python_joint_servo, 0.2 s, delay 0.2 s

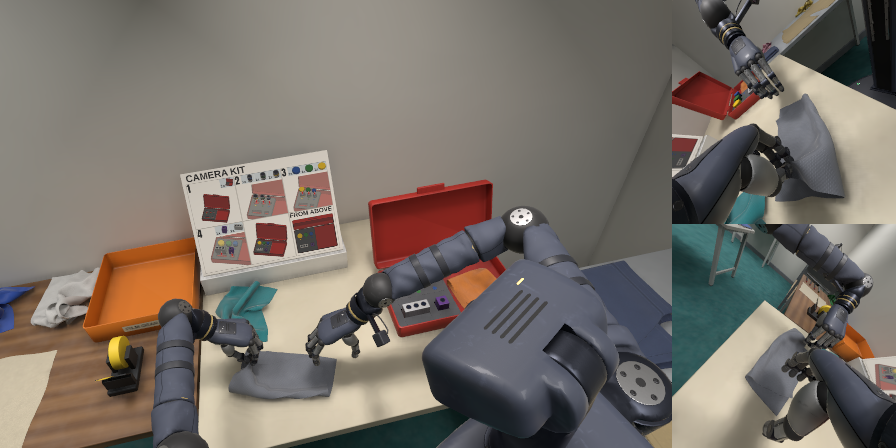R joints 100 18 -114 100 90 -30 8, 474 81 88, 1 3 -100, 26 96 3, 75, tips 15 2 125, 21 92 125, 4 92 125, -13 92 122, -28 94 107. L joints 61 38 -50 57 101 -96 -90, 579 274 57, -2 -6 -100, 22 97 -7, 0, tips 16 -47 121, 24 -58 125, 4 -55 124, -13 -52 122, -28 -54 109. Torso joints 648. Base. Camera -77 249 977, 72 -26 -64, -39 -92 -7
right.servo_j([1.738, 0.314, -1.983, 1.749, 1.579, -0.520, 0.142])
right.gripper.move(0.075)
right.move_thumb(0.015, 0.002, 0.125)
right.move_index(0.021, 0.092, 0.125)
right.move_middle(0.004, 0.092, 0.125)
right.move_ring(-0.013, 0.092, 0.122)
right.move_little(-0.028, 0.094, 0.107)
left.servo_j([1.071, 0.671, -0.870, 0.994, 1.761, -1.672, -1.565])
left.gripper.move(0.000)
left.move_thumb(0.016, -0.047, 0.121)
left.move_index(0.024, -0.058, 0.125)
left.move_middle(0.004, -0.055, 0.124)
left.move_ring(-0.013, -0.052, 0.122)
left.move_little(-0.028, -0.054, 0.109)
torso.move(0.648)
base.move(0.000, 0.000, 0.000)

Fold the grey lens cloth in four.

right.move_thumb(0.015, 0.002, 0.124)
left.servo_j([1.116, 0.580, -0.901, 0.882, 1.731, -1.715, -1.665])
left.move_thumb(0.019, -0.069, 0.108)
left.move_index(0.020, -0.040, 0.117)
left.move_middle(0.004, -0.049, 0.121)
